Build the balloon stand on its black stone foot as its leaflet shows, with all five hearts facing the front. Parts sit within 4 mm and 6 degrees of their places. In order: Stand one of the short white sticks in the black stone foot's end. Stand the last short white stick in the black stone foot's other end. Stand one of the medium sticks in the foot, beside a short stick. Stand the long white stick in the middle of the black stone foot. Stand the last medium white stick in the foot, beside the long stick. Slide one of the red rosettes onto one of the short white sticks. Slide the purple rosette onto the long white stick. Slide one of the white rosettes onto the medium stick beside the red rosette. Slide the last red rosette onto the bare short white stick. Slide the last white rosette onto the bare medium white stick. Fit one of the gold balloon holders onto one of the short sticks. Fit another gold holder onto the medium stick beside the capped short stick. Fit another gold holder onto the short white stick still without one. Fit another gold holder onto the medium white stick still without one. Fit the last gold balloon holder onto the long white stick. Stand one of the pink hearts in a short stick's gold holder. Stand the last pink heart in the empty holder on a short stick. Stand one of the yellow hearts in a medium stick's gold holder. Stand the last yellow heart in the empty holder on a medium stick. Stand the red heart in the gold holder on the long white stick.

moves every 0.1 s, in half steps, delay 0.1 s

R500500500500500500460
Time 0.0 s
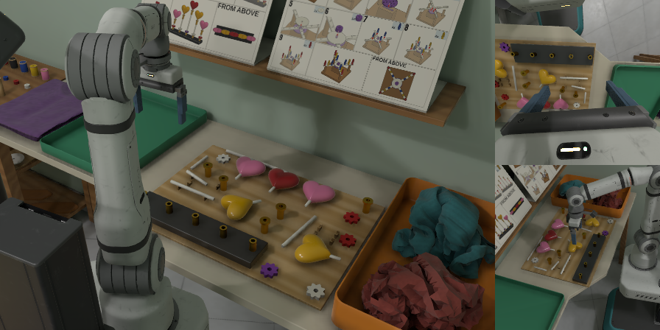C534 R451652520500600500409500541110e447579428

R499514506495500502460
R497536514489502504460
R495558524483504507460
R495572529479504510460
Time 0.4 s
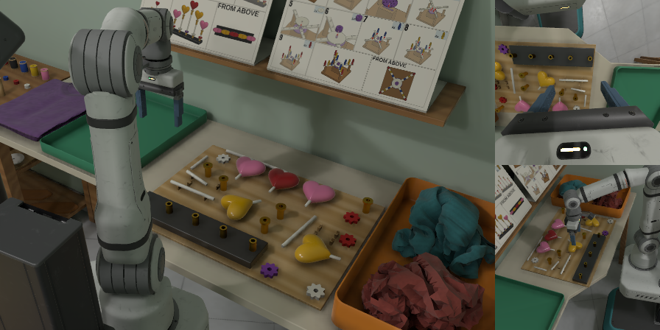C534 R450657522498600495409501542085e447579432

R495582533475506510460
R493592537472506511460
R494596539471506512462
R495596540471506512500
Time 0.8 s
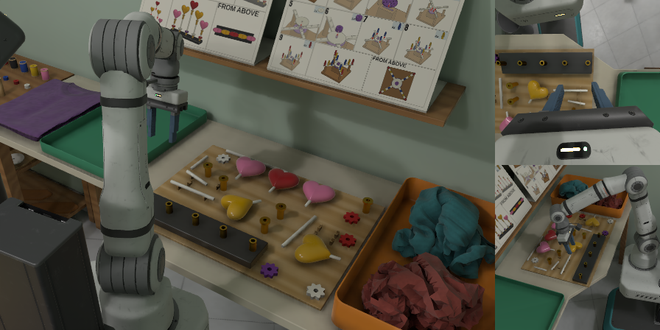C534 R449675530490597476411502546049e448583454

R496594543473506513500
R498592544473506513500
R503588548471506512500
R507584557471506512500
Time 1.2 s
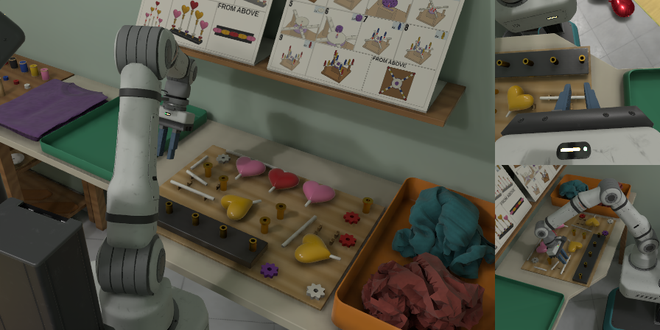C534 R449695539479588457413504549025e452595480

R518572567473506513500
R529556577478506513500
R539542582483506512500
R546534583488506510500
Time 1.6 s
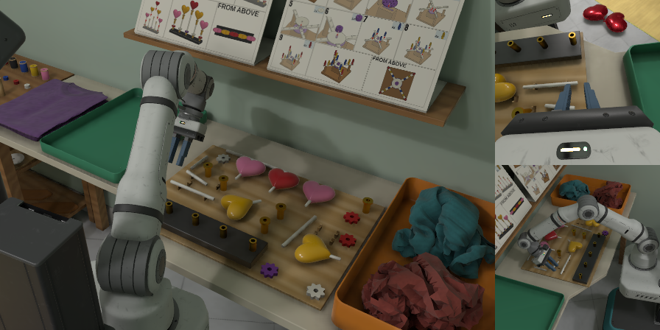C534 R453709554470576443415505552025e457617505

R551524577494504508500
R553514569500502504500
R548504555505502503500
R541498543511504501500
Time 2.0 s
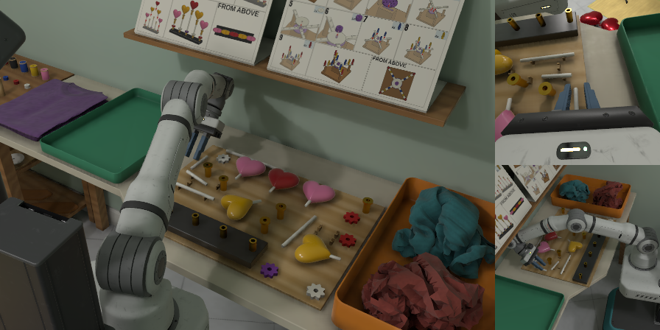C534 R464714570464572441416503554025e465641517

R527494527
R512494513504500500500
hold
hold
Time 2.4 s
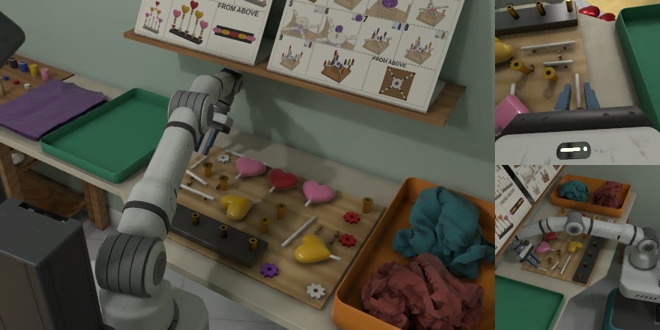C534 R469713575463574444416500555025e469648520

hold
hold
R501512498
R501526498
R501530498
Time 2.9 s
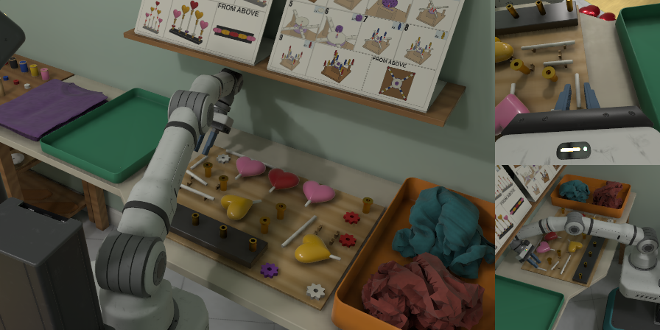C534 R469714575463575444416500555025e469648520

R500526500
R500520500
R500514500
hold
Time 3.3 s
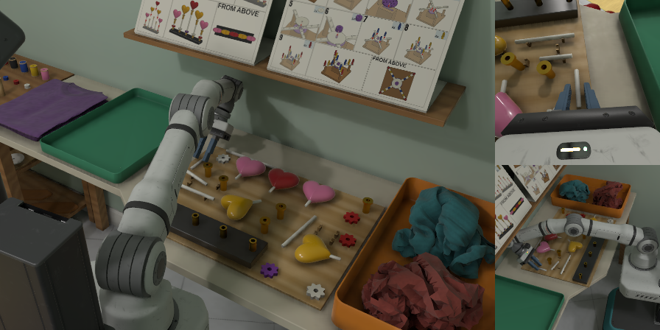C534 R469720575463574444416500555025e469651520

hold
R500500500
hold
R500500500500500500476
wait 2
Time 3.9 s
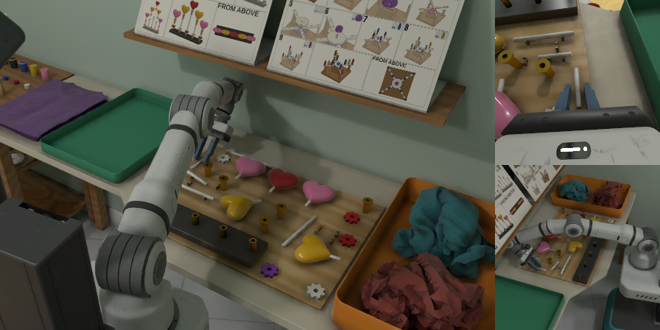C534 R469721575463575444416500555025e469652520

hold
hold
hold
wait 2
R498482499
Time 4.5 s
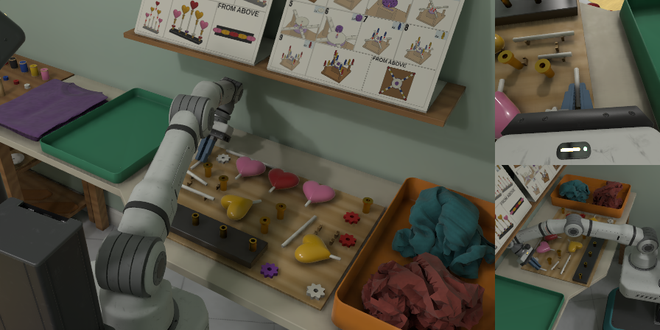C534 R469721575463575444416500555009e469652520

R495466497500502496500
R482472491499504488500
R468492484499508479500
R458504477500510473500
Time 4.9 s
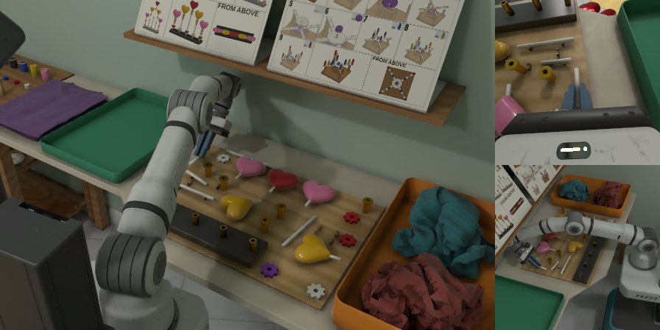C534 R467716574465576445417503556009e467646519

R455502469503512468500
R460496464506514465500
R463488462508514466500
R469480464510514467500
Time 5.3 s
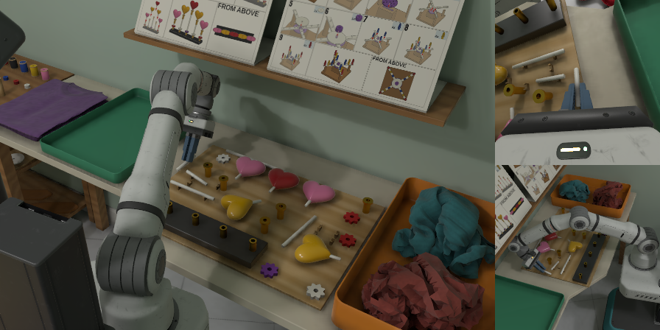C534 R459717568478583449425520564009e459631514

R472476466513514466500
R474474467513514466500
R475476465513514469500
R477476466515514470500
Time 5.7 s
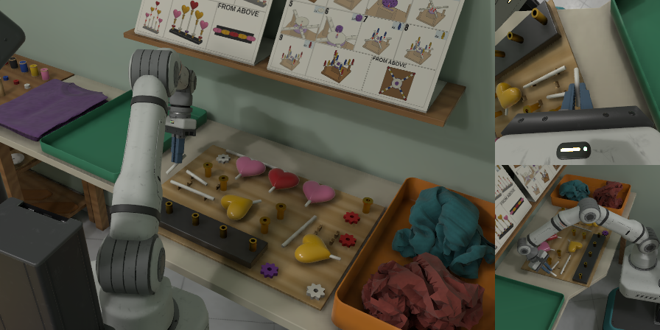C534 R452712560495590457439531573009e450615503

R479476467516514468500
R479476465516514468500
R479478465518514469500
R480476463518512469500
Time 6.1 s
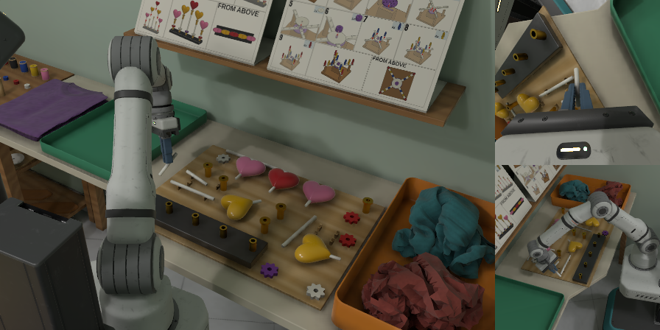C534 R447707553513594468455534583009e443604492

R479476461518512469500
R479478461518512469500
R482478460519514471500
R483478458519514471500
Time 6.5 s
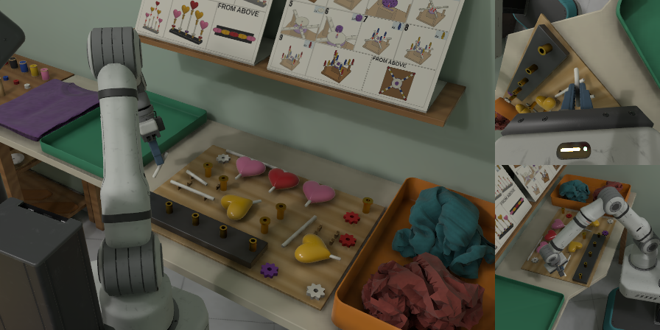C534 R444703546530593478469532590009e437596481

R483478458520512470500
R483478458520512470500
R484480456520512470500
R485480454521512471500
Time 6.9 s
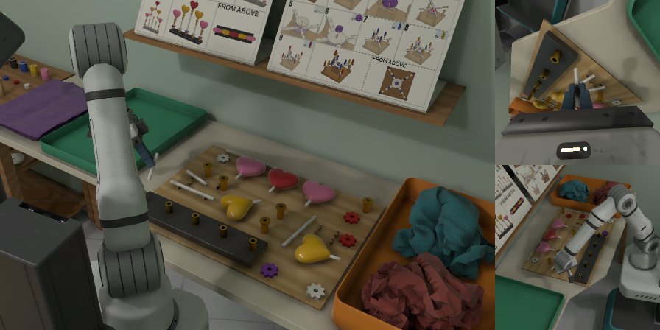C534 R439698536550586488486521597009e432591472

R484484456521512472500
R485486459518512473500
R488492462517512475500
R490504470514508480500
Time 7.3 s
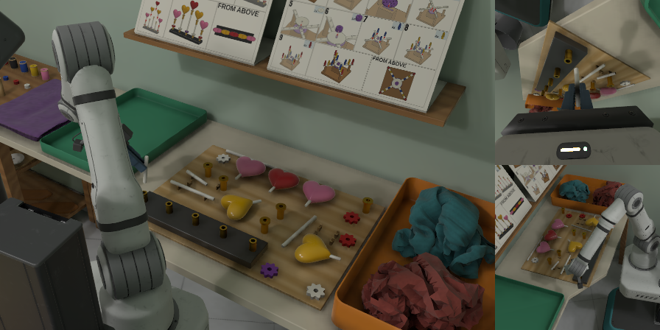C534 R436695527566575495498508600009e427590466

R494516477510506485500
R497514487
hold
hold
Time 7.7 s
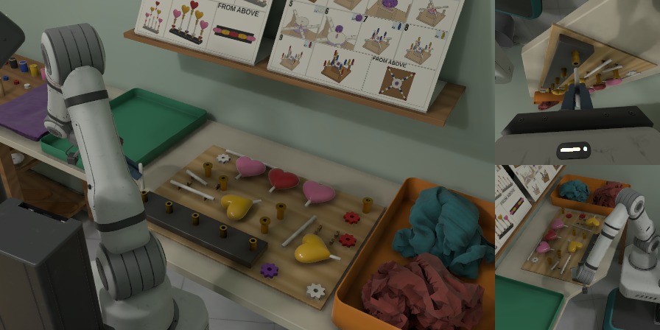C534 R434696522574567498503500600009e423591467

hold
hold
R500504500
R500508500503500499500
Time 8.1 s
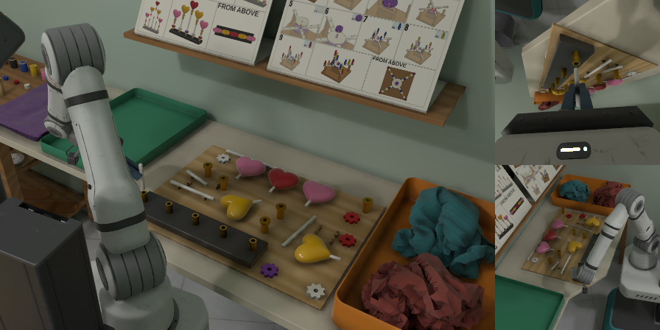C534 R434696522574567498503501600009e423591466

R502510501
R500510500
R500510500
R500512500
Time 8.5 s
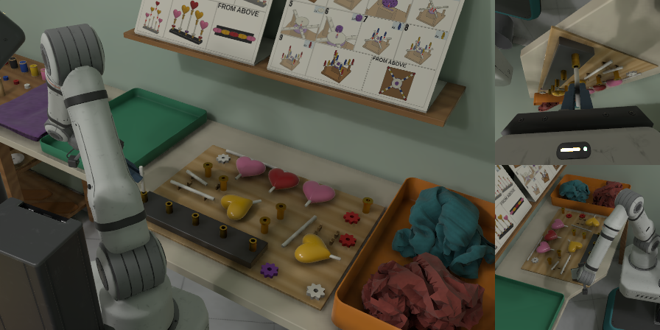C534 R434698522574567498503499600009e423591468

R500512500
R500510500
R500510500
R500512500
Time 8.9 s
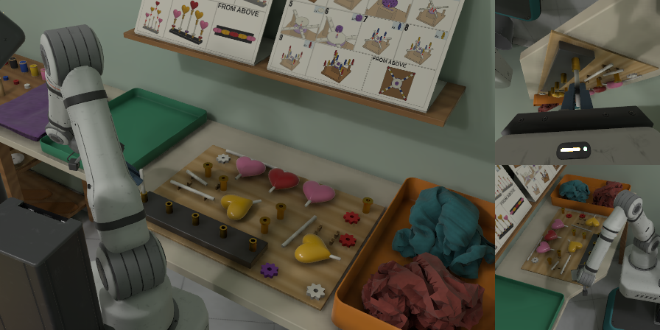C534 R434701522574567498503499600009e422592469

R500512500
R500512500
R500510500
R500510500
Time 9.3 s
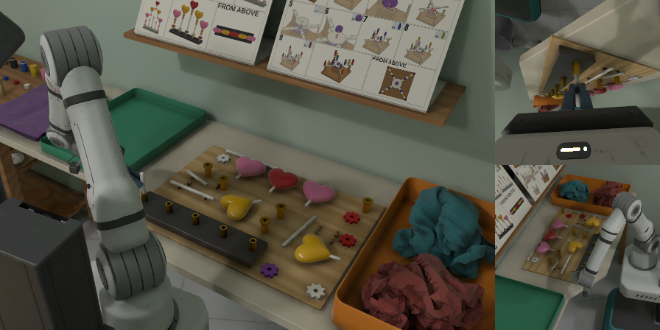C534 R434704522574567498503499600009e421593471

R500510500
R501512498
R501510498
hold
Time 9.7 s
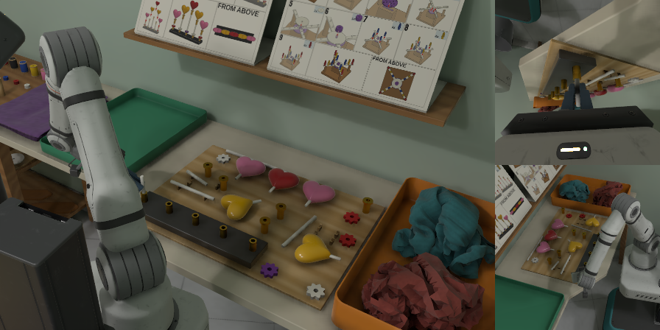C534 R434706522574567498503499600009e420594472

hold
R500500500
hold
R500500500499502502515
hold
R500500500500500500500
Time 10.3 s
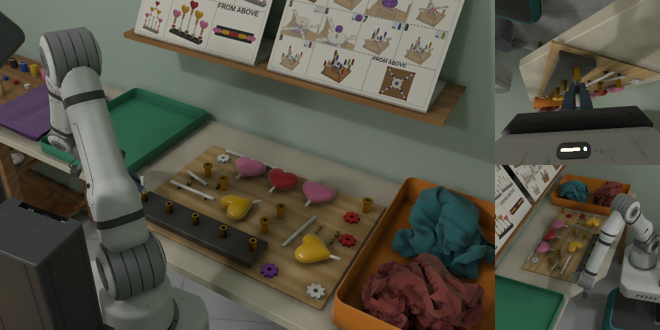C534 R434706522574567498504500600009e420594472

hold
hold
hold
hold
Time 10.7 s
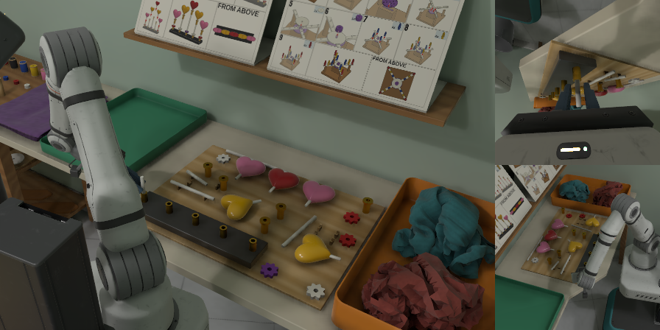C534 R434706522574567498503500600024e420595472

hold
R488488501
R476476504499500502500
R476470508501502507500
R484470514504506513500
